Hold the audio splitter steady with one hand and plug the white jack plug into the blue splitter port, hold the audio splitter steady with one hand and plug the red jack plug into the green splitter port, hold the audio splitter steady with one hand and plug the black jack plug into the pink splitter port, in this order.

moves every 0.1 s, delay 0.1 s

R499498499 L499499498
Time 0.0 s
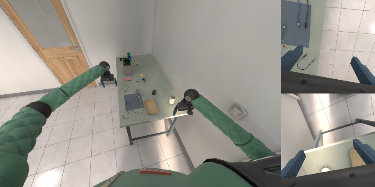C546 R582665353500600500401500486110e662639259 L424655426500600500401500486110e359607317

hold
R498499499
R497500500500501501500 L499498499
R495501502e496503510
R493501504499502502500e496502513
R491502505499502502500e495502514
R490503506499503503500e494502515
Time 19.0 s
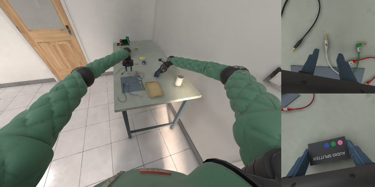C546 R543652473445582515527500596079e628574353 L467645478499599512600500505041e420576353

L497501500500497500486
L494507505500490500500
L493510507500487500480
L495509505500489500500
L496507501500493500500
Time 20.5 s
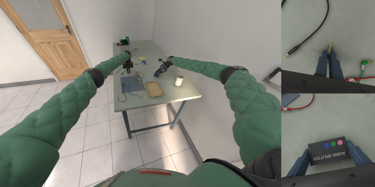C546 R543652474444582515527500596079e628574353 L464654483498599511598500522006e433578354

hold
hold
hold
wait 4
R499496498 L498496494
R499493498 L499491494
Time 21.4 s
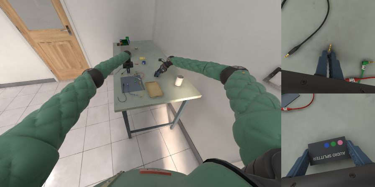C546 R543652474444582515527500596079e628574353 L464654483498599511598500522006e432578354

R499490499 L502478494501500500500
R500488499 L504464493
R500488498 L505456492500500499500e508481503
R500490498500499499500 L506452493500501498500e509478504
R500493497501495498500 L506451494
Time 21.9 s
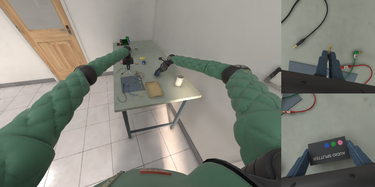C546 R544648473445582515526500596079e629572353 L467637480498599512598499522006e422571354

R501497496501491496500 L506452494
R502498494502487494500 L508454492499501499500
R503498492502483492500 L511455490500501498500
R505498491502480492500e477500513 L519466483500502497500
R504498490501479492500 L529475475500503495500
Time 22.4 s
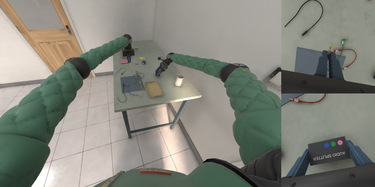C546 R545648471450587506504496600079e627571354 L471617477500599512598497521006e417563354

R504497491501479493500 L538489469500503494500e502505501
R505498491501478493500 L542498466499503494500e503509499
R505498491500478494500 L545502465499504494500
R504498491499478495500 L544503465500504493500
R504498491499478495500 L544504465500504493500
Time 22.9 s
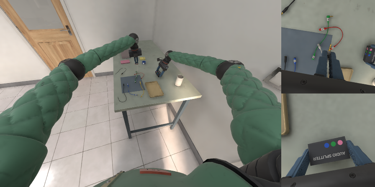C546 R548647466463592488461497592079e620568359 L495613460512599512598487514006e409566353

R504497490499478496500 L544504465500504493500
R504497490498478497500e469503515 L545502464500504494500
R505498491497477498500 L545503464500504494500
R505497492496478499500 L544503465501504493500e514516501
R504499490496478499500 L545503465501504493500e514516500
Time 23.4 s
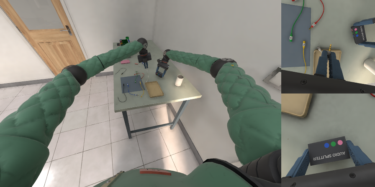C546 R550647463474593473431501572079e614567361 L516616444522597511597477507006e410573352

R504498490496478500500 L544503465501504493500e515516500
R504497491495478501500 L543503465500504494500
R504497491494478501500 L543502465501504494500
R504498490494479502500 L543503466501504493500
R504499490494479503500 L541507472501504492500
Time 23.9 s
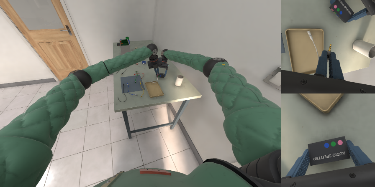C546 R553647458488589455407505535079e604569365 L542618425535593511594465499006e416581351

R505498491493479504500 L537512480501503491500
R504498491493481504500e462509510 L526521498501501490500
R503498492493483503500 L515528515500500488500
R502498494496489502500 L505533528500500487500
R500498496498494501500 L502535533500499487500
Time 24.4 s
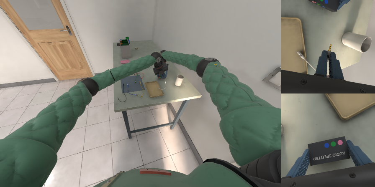C546 R555647455497583444400501506079e597570368 L554629425550586510586450497006e421592350

R502498497499498500500 L500532532500498489500
L500530528500498490500e522521494
L500524522501499493500e522515496
L502518515
L502511508
